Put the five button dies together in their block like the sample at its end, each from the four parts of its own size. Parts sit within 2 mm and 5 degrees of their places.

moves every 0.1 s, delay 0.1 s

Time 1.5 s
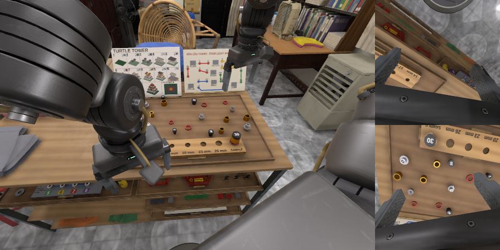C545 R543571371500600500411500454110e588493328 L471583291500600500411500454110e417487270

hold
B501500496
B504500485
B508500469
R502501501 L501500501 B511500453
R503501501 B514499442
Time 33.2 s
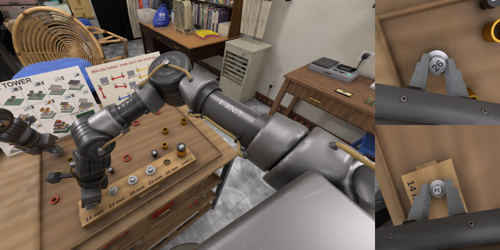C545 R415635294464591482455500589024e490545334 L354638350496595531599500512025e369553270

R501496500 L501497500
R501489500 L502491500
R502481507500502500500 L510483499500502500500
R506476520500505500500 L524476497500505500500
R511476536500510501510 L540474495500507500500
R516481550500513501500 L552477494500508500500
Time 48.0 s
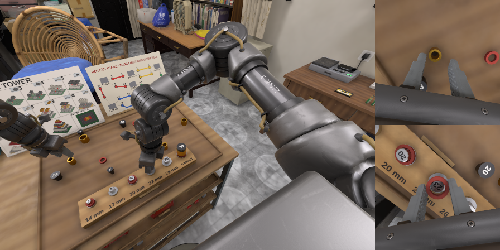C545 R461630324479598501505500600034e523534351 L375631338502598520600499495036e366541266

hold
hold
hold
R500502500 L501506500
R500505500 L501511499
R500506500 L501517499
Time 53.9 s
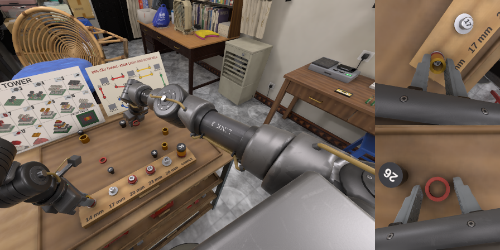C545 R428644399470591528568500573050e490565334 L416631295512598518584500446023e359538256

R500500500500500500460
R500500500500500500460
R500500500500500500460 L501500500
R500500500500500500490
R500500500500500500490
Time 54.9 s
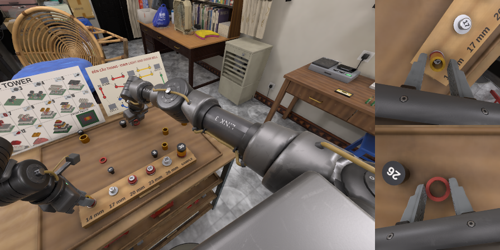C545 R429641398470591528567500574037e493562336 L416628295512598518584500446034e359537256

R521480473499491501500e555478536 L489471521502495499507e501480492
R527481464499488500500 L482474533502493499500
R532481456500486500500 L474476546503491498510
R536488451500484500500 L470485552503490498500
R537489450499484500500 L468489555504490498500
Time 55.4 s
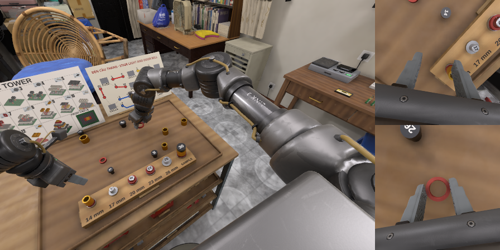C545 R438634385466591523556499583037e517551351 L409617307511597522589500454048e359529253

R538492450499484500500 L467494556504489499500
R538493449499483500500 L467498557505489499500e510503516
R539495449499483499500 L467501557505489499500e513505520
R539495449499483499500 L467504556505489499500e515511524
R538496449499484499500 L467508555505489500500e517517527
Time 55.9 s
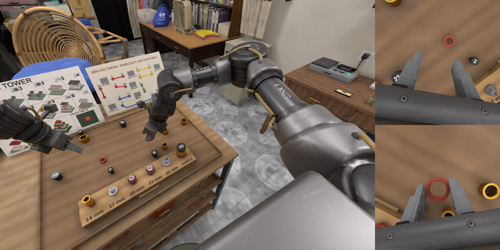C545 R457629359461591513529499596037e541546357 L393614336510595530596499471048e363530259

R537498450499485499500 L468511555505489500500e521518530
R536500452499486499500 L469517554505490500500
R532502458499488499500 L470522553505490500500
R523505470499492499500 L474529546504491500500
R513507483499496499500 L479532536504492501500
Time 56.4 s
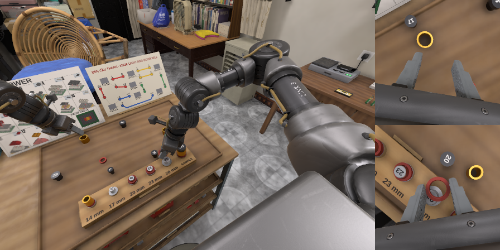C545 R472628339459591505509499600037e554545358 L379620359506593537599499486048e373540273

R506505492 L487530523503494501500
R502502497499499500500 L493522511502496501500
L499512503
R500500499 L500504500
hold
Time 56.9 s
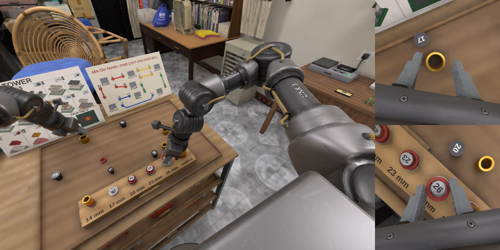C545 R476629334459591502505500600037e557546358 L374631370502591541600500495048e382551282

hold
R500503500 L500506500
R500506500 L500512500
R500507500e496501500 L500518499
R499507500e496501500 L500519500
R499508500e497505501 L500517500
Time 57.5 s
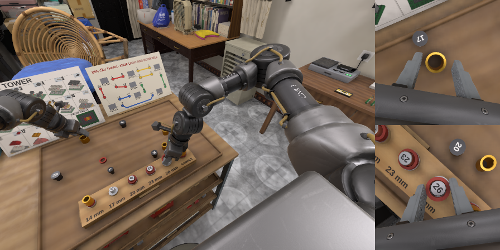C545 R476631334459591502505500600037e556548358 L373635370502591541600500495048e383554282

R501511500 L500514500
R501512500 L500509500
R501510500 L501506500
R500505500 L500502500
hold
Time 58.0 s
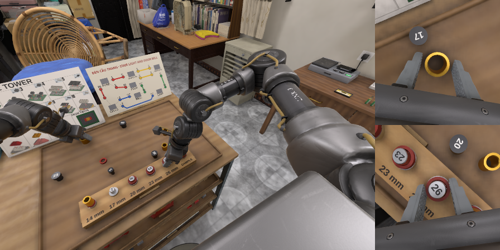C545 R475636334459591502505500600037e556552358 L374642370502591541600500495048e384558282

hold
hold
R500500500500500500500
hold
L500500500
hold
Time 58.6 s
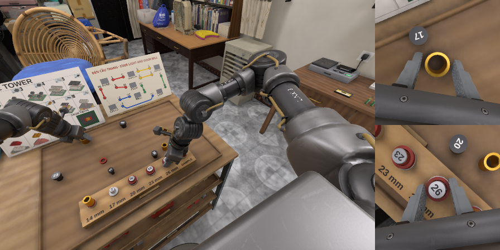C545 R475636334459591502505500600037e556552358 L374642370502591541600500495048e384559283

R500500500500500500511 L500500500500500500460
L500500500500500500460
L500500500500500500460
L500500500500500500490
R500498500 L500498500500500500490
R500494500500502499500 L500494500500500500490
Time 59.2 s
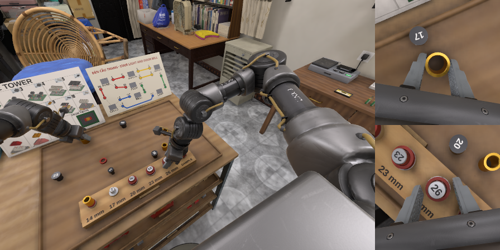C545 R475636334459591502505500600048e556552358 L374642370502591541600500495035e384559283

R500487501500505499500 L504489498500501500500
R501479505500510500500 L514484495500502500500
R504475512500516500497 L525482491500504500500
R506478520500520500500 L536482488500505500500
R508483526500521500500 L543484485500506499500
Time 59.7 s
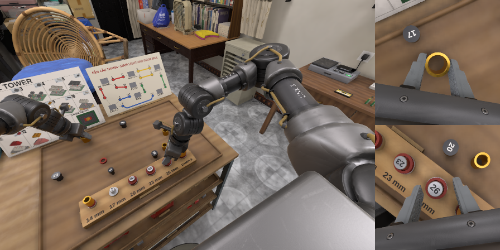C545 R476630336460591506517500599045e556546358 L378637368503591541600500493035e381554281

R508488530500522500500 L547487485500506499500
R508492531500522500500 L548490484500507500500
R508494531501522500500 L548491485500507500500
R508497530501522499500e497490499 L548492484500508500500
R508498529500522499500 L548493484500508499500
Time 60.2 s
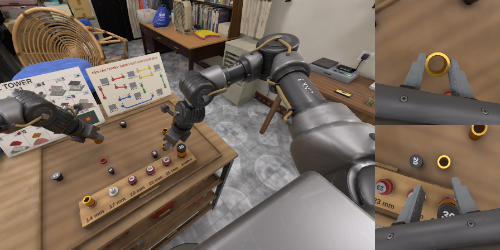C545 R480624350464591520550500587045e558541357 L399631361507591541598501483035e377548277

R508499528500522500500 L548493484499508499500
R508501528500522500500 L548494484499507500500
R508502528501522500500 L549494484500507500500
R508503528500521500500 L548495484500507500500
R508502528500521500500 L548496484500508500500
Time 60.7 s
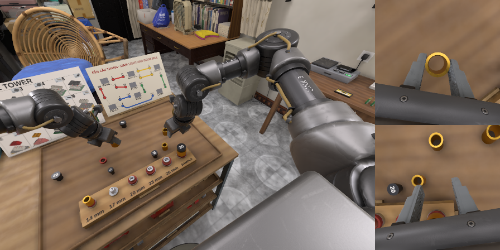C545 R484624363474591531577500564045e556539357 L422628353512591539596500471035e379545279

R508503528500522500500 L548496484500508500500e518493512
R508504528501522500500 L549496484500508500500
R509505528501522499500 L548496484500507500500
R509504528500521499500 L548496484500507499500
R508505528500522500500 L548497484500507499500
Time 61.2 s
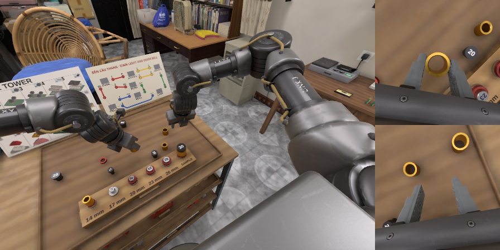C545 R487625375485591538593500536045e552539357 L442626346516591538592501460035e387542284

R508506529500522500500e487502500 L548498484499507500500
R508507530500522500500e484503500 L548499484499507500500
R509507530500521500500e483500499 L547499484500506500500
R509509529501520500500e482499498 L541500485500505500500
R507508526501517500500 L532501489500504500500
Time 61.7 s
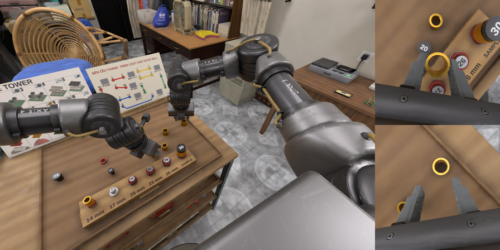C545 R492629391501592540600500497045e545542357 L467626338521591535586500449035e400542290

R505507519501513500500 L520503493
R503506511500508500500 L511505496
hold
hold
hold
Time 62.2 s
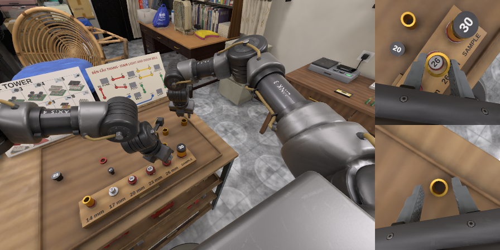C545 R494632399509592539598500478045e540543357 L477627334522591534584500446035e407543293

R500499500
hold
R500502500 L500500500
R499507499 L500503500
R499513498 L500505500
R499517499 L500506500
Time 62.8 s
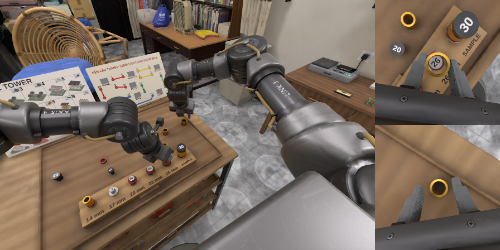C545 R494632399509591539598500478045e540543357 L477627335522591534584500446035e406543293

R500519499 L500506500
R500517500 L500506500
R500513499 L500505500
R500508499 L500505500
R500504500 L500504499
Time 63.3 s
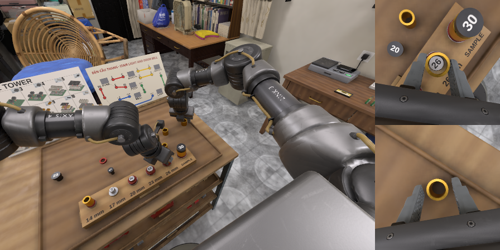C545 R494641399509591539598500478045e539549357 L477630335522591534584500446035e407546293

R500501500
hold
hold
hold
R500500500500500500460 L500501500500501500511
R500500500500500500460
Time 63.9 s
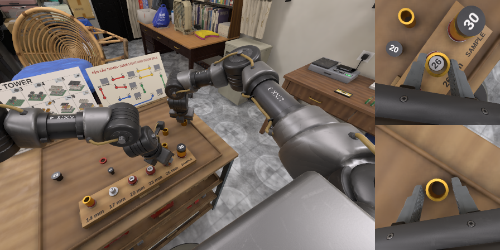C545 R494642399509591539598500478045e539549357 L477631335522591534584500446035e407546294

R500500500500500500460 L500500500500500500500
R500500500500500500461
L500499500
L500500500
hold
R500495499 L500495500
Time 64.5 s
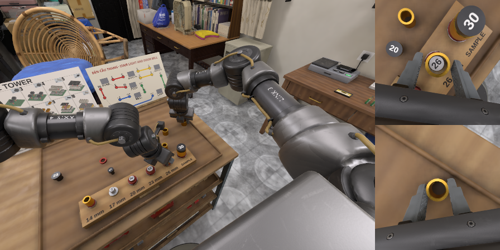C545 R494642399509591539598500478032e539549357 L477632335522591534584500446046e407546294

R499489497500498500500 L499488500
R494480487500494500500 L494478500499499500500
R489475474500489500500 L486471500499497501495
R483474462500485500500 L470472501498495502500
R480476454500482500500e500479498 L455479503497494502500
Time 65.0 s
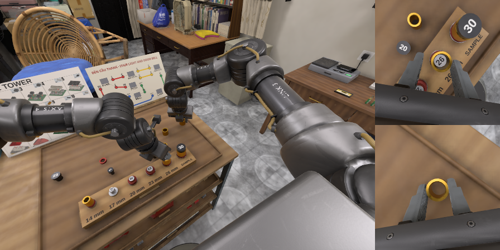C545 R491635392505591540599500488032e540545357 L473623335521592534585500448041e405541292

R478480450500480500500e496480497 L443490504496492502500
R477483450500480500500 L439498505495492502500
R477486451500480500500e487482495 L439504505495492502500
R478488451500480500500e483477493 L441506505495492502500
R479489451500479500500e481479492 L441510504495491502500
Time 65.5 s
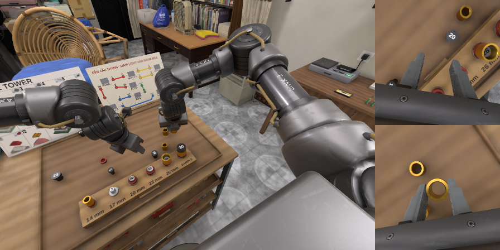C545 R481626370492591540598500519032e539536356 L447620337514595529591500459041e391536285

R479491451499479499500e481485493 L440512504495491502500
R478492451499480499500 L441514504496492502500
R477493450499480500500 L442515504496492502500
R478496448500479500500 L445517504496493502500
R477498447500480500500 L451517503496493501500
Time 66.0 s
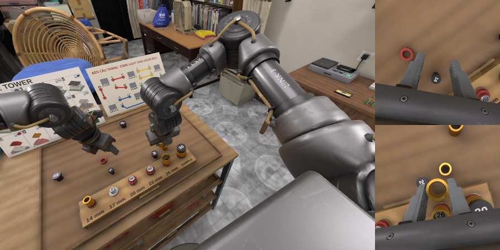C545 R470623346479591535586500551032e529529352 L419627340507597524596500472041e379539278

R478503448500481500500 L463516503497495501500
R480508452500483500500 L476513502
R486512466500487500500e475508491 L489508501499499501500
R493514481500492500500 L496503500e500500500
R498510494 Le502496501
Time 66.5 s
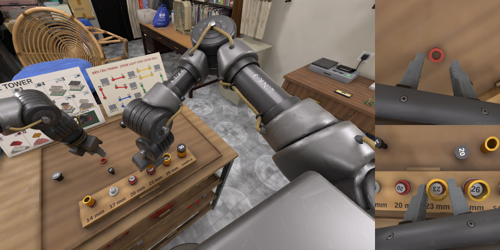C545 R461625326471591529569499572032e514530347 L406633341505598520597500477041e376543276

R500505498
hold
L500500500
hold
R500500500 L501503500
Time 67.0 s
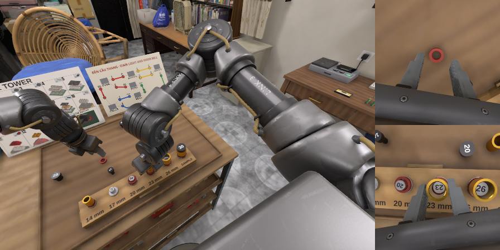C545 R461627325470591528568500573032e512532347 L405632341505598520597500477041e376542276

R500503500 L501509500
R500505500 L501517500
R500506500 L500523500
R500506500 L500524500
R500506500 L500521500
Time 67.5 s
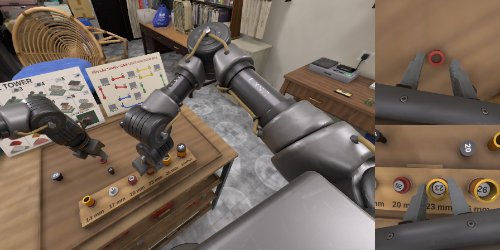C545 R461629325470591528568500573032e512534347 L406639341505598520597500477041e376546277

R500506500 L500516500
R500505500 L501511499
R500504500 L500506499
hold
hold
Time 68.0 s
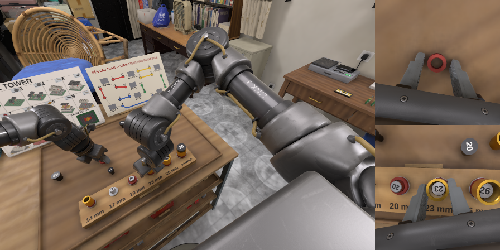C545 R460631325470591528568500573032e511536347 L406645341505598520597500477041e377551277

hold
R500500500
hold
hold
hold
R500500500500500500511 L500500500500500500460
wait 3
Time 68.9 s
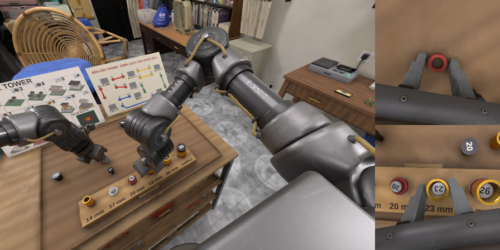C545 R460631325470591528568500573036e511536347 L405645341505598520597500477037e377551277

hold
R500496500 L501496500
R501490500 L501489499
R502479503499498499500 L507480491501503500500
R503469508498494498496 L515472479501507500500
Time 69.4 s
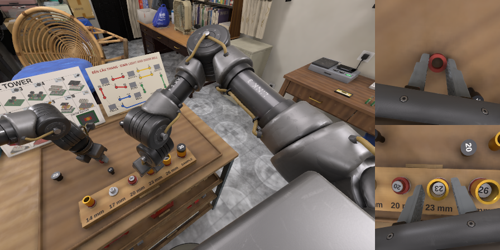C545 R461630325470591528568500573043e512535347 L406644341505598520597500477028e377550277

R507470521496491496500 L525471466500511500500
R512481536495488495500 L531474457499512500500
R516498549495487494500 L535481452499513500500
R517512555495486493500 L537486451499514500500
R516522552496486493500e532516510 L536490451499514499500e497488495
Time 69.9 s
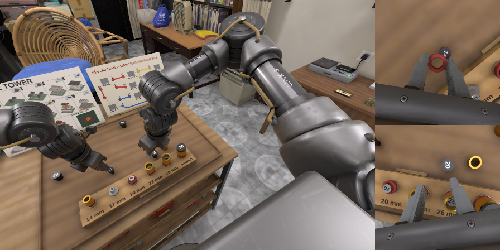C545 R465621339474595517555500584039e530530353 L418631323508598520592501460028e371541272

R514526547496486493500 L534493452499512499500
R511525534498489495500 L527498461499509499500
R508520522499493496500 L518503474499506500500
R504514511500496498500 L509505487
L503504495500501500500
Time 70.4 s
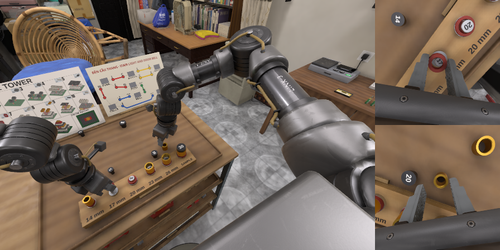C545 R471631357481598508540500592039e540537356 L431630305511598518584500446028e371538271

hold
hold
hold
R500505500 L501502500
R500512500 L500505500
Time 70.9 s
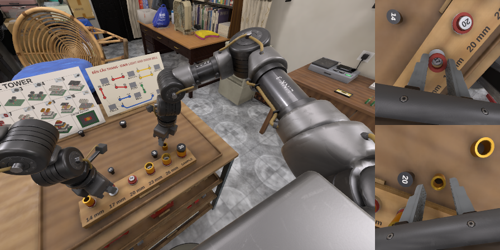C545 R471632357481598508539500592039e539538356 L431630305511598518584500446028e371539271

R500518499 L500507500
R500518500 L500507500
R500517500 L500509500
R500514500 L500511500
R500509499 L500511500
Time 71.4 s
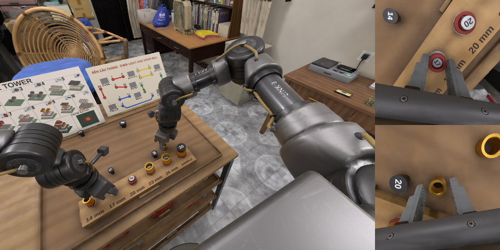C545 R471640357481598508539500592039e538543357 L431634305511598518584500446028e371541272

R500505500 L500509500
R500502500 L500505500
hold
hold
R500500500500500500461 L500501500500500500512
hold
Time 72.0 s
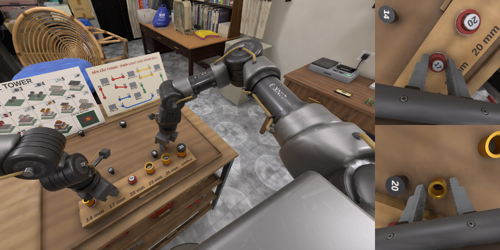C545 R471642357481598508539500592039e538545357 L431637305511598518584500446028e371544272

hold
hold
hold
hold
R500498500 L500498499
R499492499 L500493500
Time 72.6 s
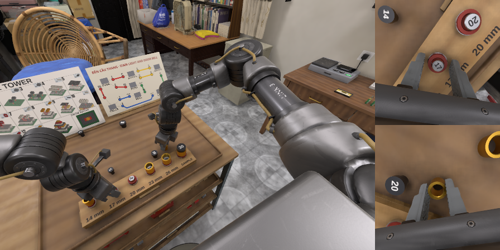C545 R471642357481598508539500592026e538545357 L431637305511598518584500446040e371545272

R498484497500499500500 L499487500500498500500
R492474489500497500500 L492476502500494500500
R485467479500494500500 L482467504500489500503
R475467466500493500500e476475492 L468465508500485500500e486470478
R468473457500492500500e467477489 L456469511500483500500
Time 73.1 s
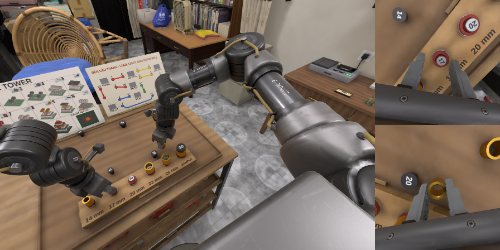C545 R469636355480598508536500593026e536540356 L429631305510598518587500450040e369538269

R464482452500491499500 L448478512500481500500
R463487451500490500500 L445485513500480500500
R462492450499490500500 L446491514499480500500
R463495449499491500500 L445495515500480500500
R462498449500491500500 L445500515500480501500
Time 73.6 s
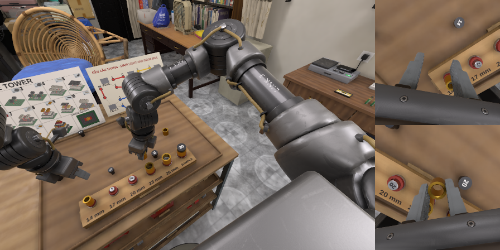C545 R452625332480598505521500598026e518533350 L406619311504598521598500481043e361531257

R462500449500491500500 L444505514500480501500
R463502451500492500500 L444510514500480500500
R468505456500493500500 L446516514500481500500
R477507469500495501500 L454524512500483501500e497515500
R486507481 L464529510501485501500e499516503
